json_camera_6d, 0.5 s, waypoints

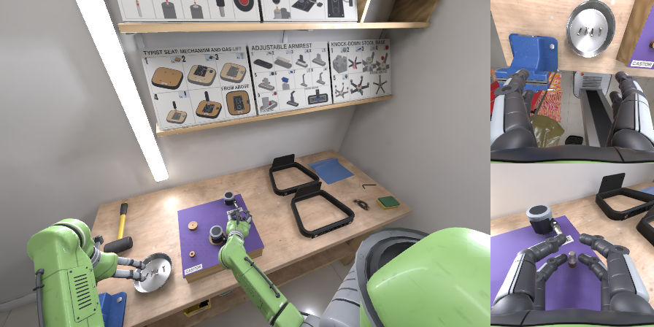R -21 244 840, 9 -26 96, 99 6 -8, 18, tips 18 -16 147, 18 18 146, -18 17 147, -18 -16 147. L -396 364 542, 0 78 63, 92 -25 31, 126, tips 18 74 147, 18 -74 147, -18 -74 147, -18 74 147. Base. Camera 850, 0 -78 -63
{"right": {"position": [-0.021, 0.244, 0.840], "rotation": [0.042, -0.964, -0.261, 0.995, 0.064, -0.077], "gripper": 0.018, "thumb": [0.018, -0.016, 0.147], "index": [0.018, 0.018, 0.146], "middle": [-0.018, 0.017, 0.147], "ring": [-0.018, -0.016, 0.147]}, "left": {"position": [-0.396, 0.364, 0.542], "rotation": [-0.397, -0.577, 0.714, 0.918, -0.250, 0.309], "gripper": 0.126, "thumb": [0.018, 0.074, 0.147], "index": [0.018, -0.074, 0.147], "middle": [-0.018, -0.074, 0.147], "ring": [-0.018, 0.074, 0.147]}, "base": [0.000, 0.000, 0.000]}

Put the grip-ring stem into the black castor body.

{"right": {"position": [-0.021, 0.244, 0.840], "rotation": [0.042, -0.964, -0.261, 0.995, 0.064, -0.077], "gripper": 0.000, "thumb": [0.018, -0.004, 0.147], "index": [0.018, 0.009, 0.147], "middle": [-0.018, 0.010, 0.147], "ring": [-0.018, -0.011, 0.147]}, "left": {"position": [-0.396, 0.364, 0.543], "rotation": [-0.397, -0.577, 0.713, 0.918, -0.250, 0.309], "gripper": 0.126, "thumb": [0.018, 0.074, 0.147], "index": [0.018, -0.074, 0.147], "middle": [-0.018, -0.074, 0.147], "ring": [-0.018, 0.074, 0.147]}, "base": [0.000, 0.000, 0.000]}
